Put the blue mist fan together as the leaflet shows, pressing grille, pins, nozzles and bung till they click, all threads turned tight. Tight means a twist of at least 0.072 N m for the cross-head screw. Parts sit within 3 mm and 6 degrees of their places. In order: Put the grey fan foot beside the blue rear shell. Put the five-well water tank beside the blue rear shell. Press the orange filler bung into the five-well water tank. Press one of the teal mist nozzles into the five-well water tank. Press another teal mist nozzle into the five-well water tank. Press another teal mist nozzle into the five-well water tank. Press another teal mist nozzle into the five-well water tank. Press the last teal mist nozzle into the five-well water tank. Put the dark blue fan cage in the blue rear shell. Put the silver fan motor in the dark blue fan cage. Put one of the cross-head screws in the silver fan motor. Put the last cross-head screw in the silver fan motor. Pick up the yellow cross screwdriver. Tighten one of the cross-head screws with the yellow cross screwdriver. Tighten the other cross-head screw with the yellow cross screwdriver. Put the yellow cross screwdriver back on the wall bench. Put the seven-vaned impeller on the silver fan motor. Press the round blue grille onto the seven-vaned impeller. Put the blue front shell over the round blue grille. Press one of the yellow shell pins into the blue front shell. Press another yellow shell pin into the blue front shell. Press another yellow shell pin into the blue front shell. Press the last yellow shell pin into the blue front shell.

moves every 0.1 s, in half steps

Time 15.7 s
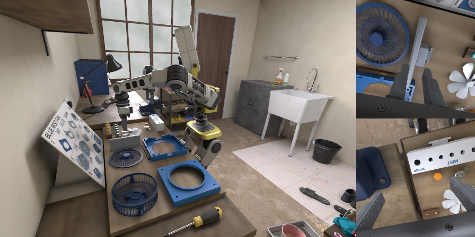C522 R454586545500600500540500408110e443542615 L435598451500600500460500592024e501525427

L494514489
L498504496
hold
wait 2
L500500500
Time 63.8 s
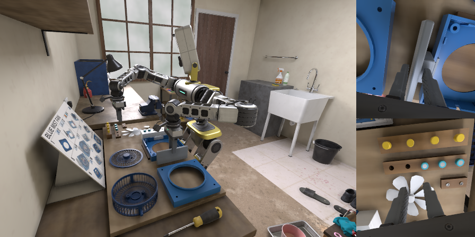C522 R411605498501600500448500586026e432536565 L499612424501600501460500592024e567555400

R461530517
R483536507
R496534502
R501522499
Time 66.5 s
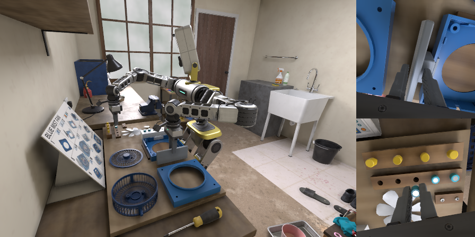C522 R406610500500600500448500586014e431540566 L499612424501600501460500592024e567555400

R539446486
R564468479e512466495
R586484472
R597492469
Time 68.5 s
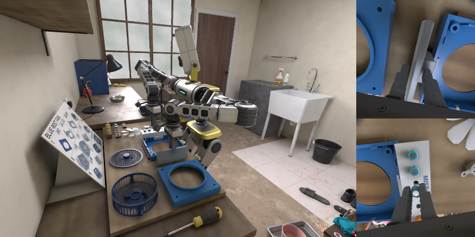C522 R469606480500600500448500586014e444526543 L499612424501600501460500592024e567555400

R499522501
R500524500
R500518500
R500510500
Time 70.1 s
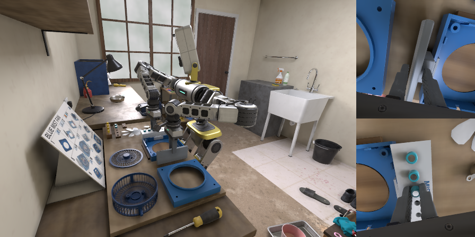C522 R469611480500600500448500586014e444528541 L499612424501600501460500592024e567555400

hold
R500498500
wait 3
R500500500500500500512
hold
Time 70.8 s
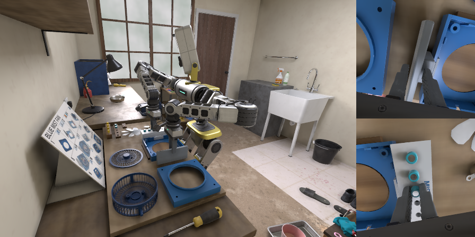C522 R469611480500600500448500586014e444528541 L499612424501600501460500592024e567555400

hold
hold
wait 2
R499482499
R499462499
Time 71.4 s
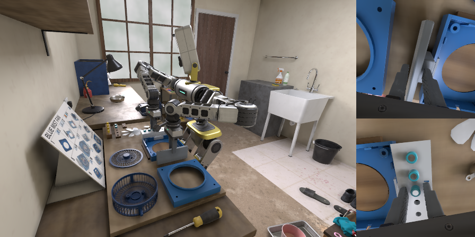C522 R469610480500600500448500586026e444528542 L499612424501600501460500592024e567555400

R492454503
R481458510
R456472520
R432490531
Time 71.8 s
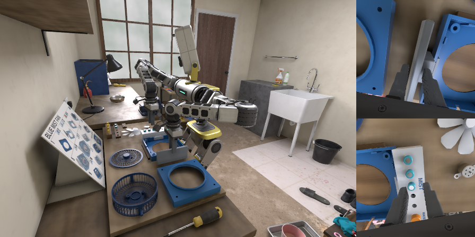C522 R464601482500600500448500586026e443525547 L499612424501600501460500592024e567555400

R415502539
R406506543
R402508544
R399508544
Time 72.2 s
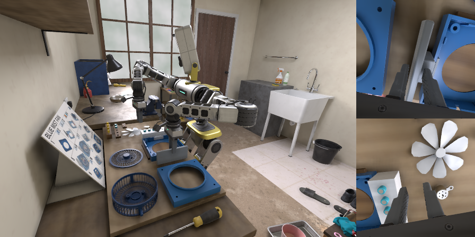C522 R444602491501600500448500586026e437528560 L499612424501600501460500592024e567555400

R399508544
R401506543
R403506543e491514535
R403508543
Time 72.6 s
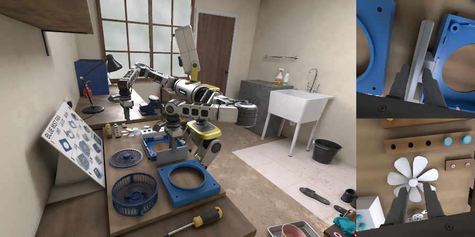C522 R425603499501600500448500586026e433533569 L499612424501600501460500592024e567555400

R405506541
R412510539
R437518529
R464528516
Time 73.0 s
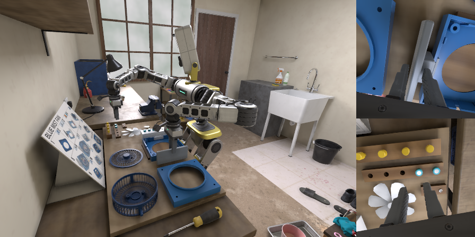C522 R404606508501600500448500586026e432537573 L499612424501600501460500592024e567555400

R485536505
R496536502
R500522500
hold
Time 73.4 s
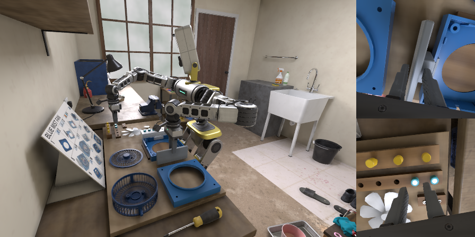C522 R402613509501600500448500586026e431541573 L499612424501600501460500592024e567555400

hold
hold
hold
R501514499
R501526499
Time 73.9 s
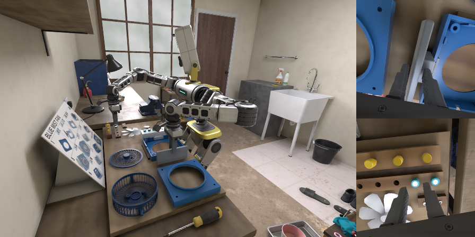C522 R402615509500600500448500586026e430541573 L499612424501600501460500592024e567555400

R500532497
R500530497
R501528499
R500522500499500501500
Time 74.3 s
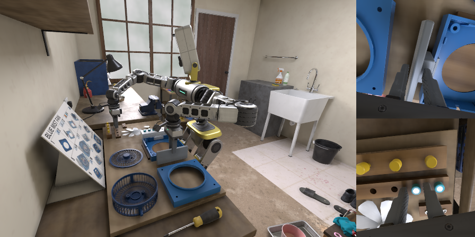C522 R402621508500600500448500586026e430545572 L499612424501600501460500592024e567555400

R500512500
hold
R500500500
R500500500500500500474
hold
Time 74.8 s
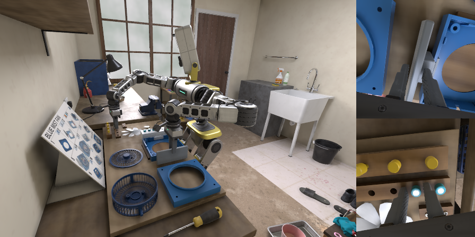C522 R402622509500600500448500586015e430545572 L499612424501600501460500592024e567555400

hold
hold
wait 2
R500482500
R500462500
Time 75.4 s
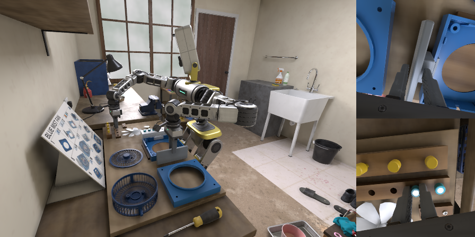C522 R402621508500600500448500586014e430545572 L499612424501600501460500592024e567555400

R503436500
R505422497e512458505
R519428493
R538448488
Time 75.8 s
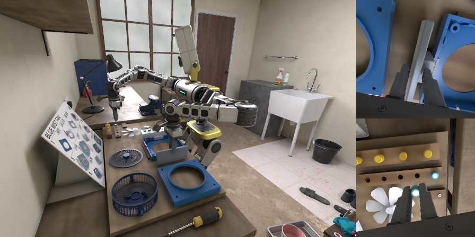C522 R404606508500600500448500586014e432537573 L499612424501600501460500592024e567555400

R562468478
R583482469
R596492464
R600496463
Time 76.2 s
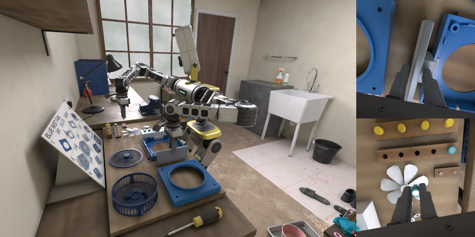C522 R421601502499600500448500586014e434531571 L499612424501600501460500592024e567555400

R600498463
R600496463
R600496463e517474456
R600496463
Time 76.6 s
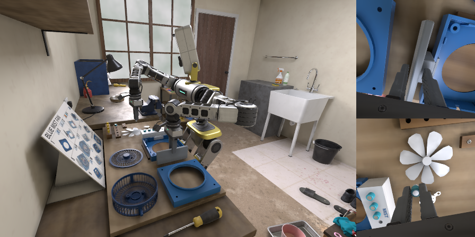C522 R443600494499600500448500586014e437527563 L499612424501600501460500592024e567555400

R600496463
R598496464
R596496464
R590498468
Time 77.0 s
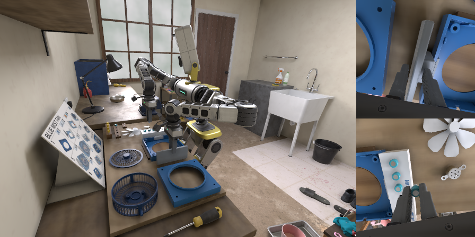C522 R464600486499600500448500586014e442522551 L499612424501600501460500592024e567555400

R567506476
R543514485
R519524493
R505530497
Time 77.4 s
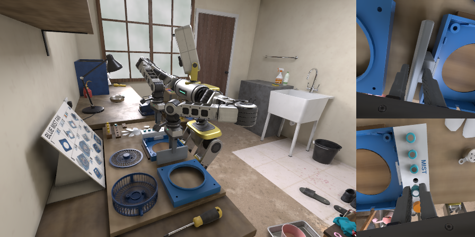C522 R475602483500600500448500586014e446522544 L499612424501600501460500592024e567555400

R500522500
hold
hold
hold
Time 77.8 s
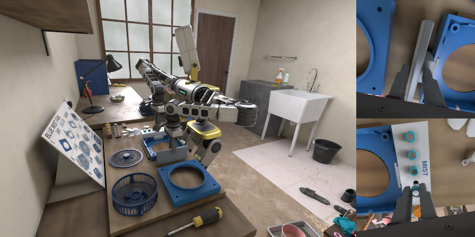C522 R475605483500600500448500586014e445523543 L499612424501600501460500592024e567555400

R500510500
R500522500
R500524500
R500518500
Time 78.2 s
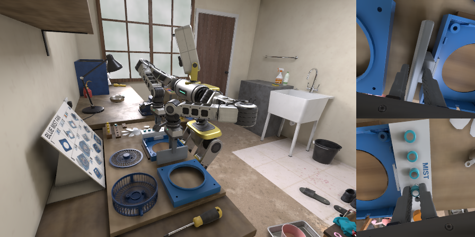C522 R475609483500600500448500586014e445525542 L499612424501600501460500592024e567555400

hold
hold
hold
R500510500
R500514500
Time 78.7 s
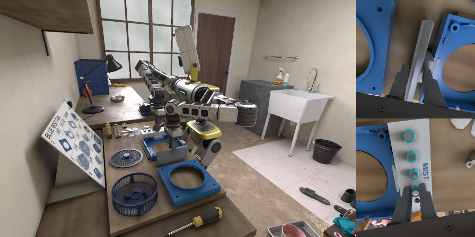C522 R475610483500600500448500586014e445525541 L499612424501600501460500592024e567555400

R500516500
R499520501
R499524501
R499524501
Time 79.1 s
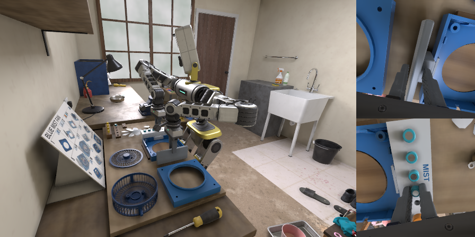C522 R475611483500600500448500586014e445526541 L499612424501600501460500592024e567555400

R500526500
R499530501
R499526501
R499520501
R499510501
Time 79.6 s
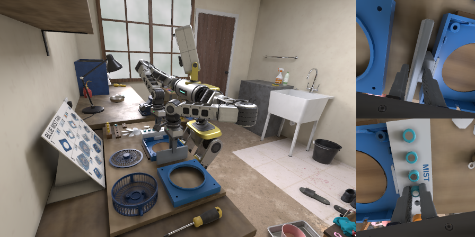C522 R475611483499600499448500586014e445526541 L499612424501600501460500592024e567555400

R500504500
R500502500
hold
hold
R500502500500500500512
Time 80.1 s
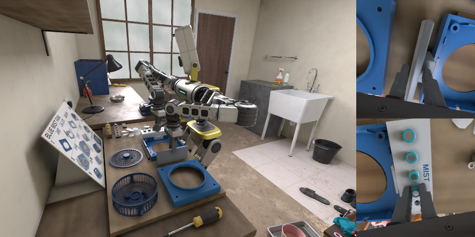C522 R475611483500600500448500586014e445526541 L499612424501600501460500592024e567555400

hold
R500500500
hold
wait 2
R500482500
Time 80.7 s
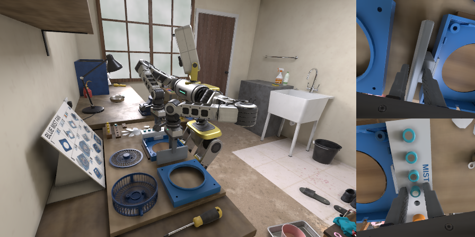C522 R475611483500600500448500586026e445526541 L499612424501600501460500592024e567555400

R497464500
R492454503
R482456508
R456472520
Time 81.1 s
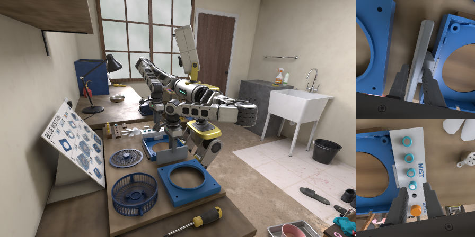C522 R472602484499600499448500586026e445523545 L499612424501600501460500592024e567555400

R432490531
R413502541e475506561
R405506544
R404506546
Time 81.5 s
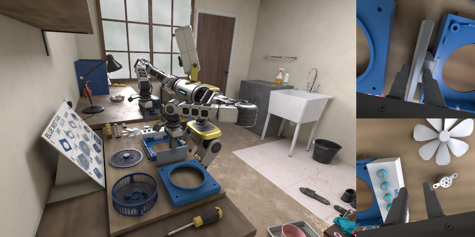C522 R453602492500600499448500586026e439524558 L499612424501600501460500592024e567555400

R404506546
R402506544
R402506544
R401506546
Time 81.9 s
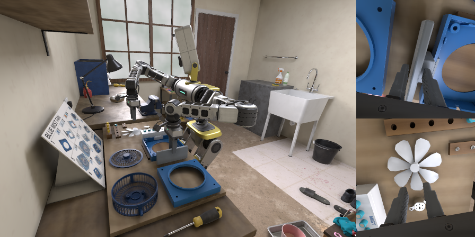C522 R432603502500600500448500586026e435529571 L499612424501600501460500592024e567555400

R402506544
R402506544
R402506544
R405506544501502499500
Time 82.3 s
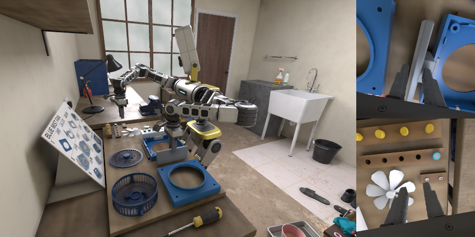C522 R410605512500600500448500586026e433534578 L499612424501600501460500592024e567555400

R415508539
R439518529501500501500
R464528516
R483536507e496512496
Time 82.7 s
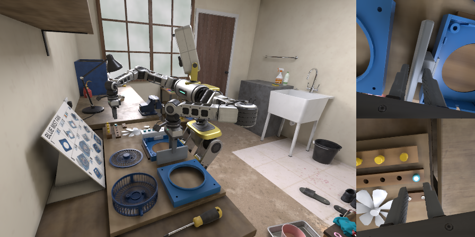C522 R399608517501600500449500586026e431539580 L499612424501600501460500592024e567555400

R494534500e497508495
R501522499
hold
hold
hold
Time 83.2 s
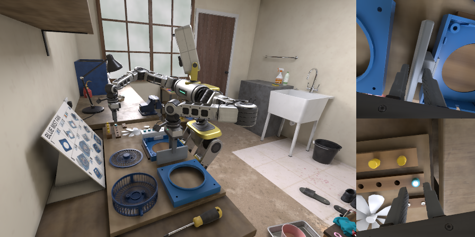C522 R398613517500600501449500586026e431540579 L499612424501600501460500592024e567555400

R500512500
R500526500
R501532501
R501532501
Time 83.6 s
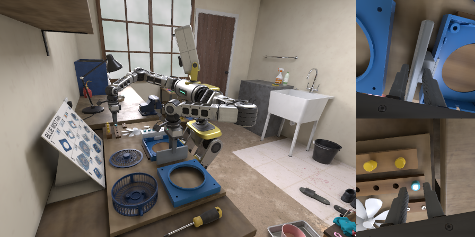C522 R398617517500600501449500586026e430542578 L499612424501600501460500592024e567555400

R500528500
R500522500
R500512500
hold
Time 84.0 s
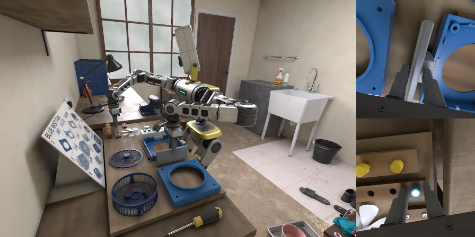C522 R398622517500600501449500586026e430545578 L499612424501600501460500592024e567555400

hold
R500500500499500499474
hold
R500500500
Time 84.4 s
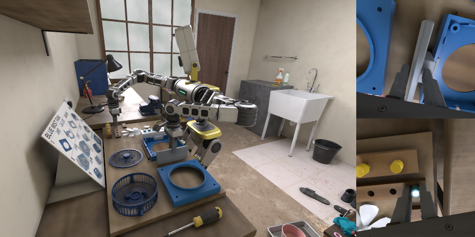C522 R398622517501600500449500586014e430545578 L499612424501600501460500592024e567555400

hold
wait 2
R500482500
R500462500
R501436499
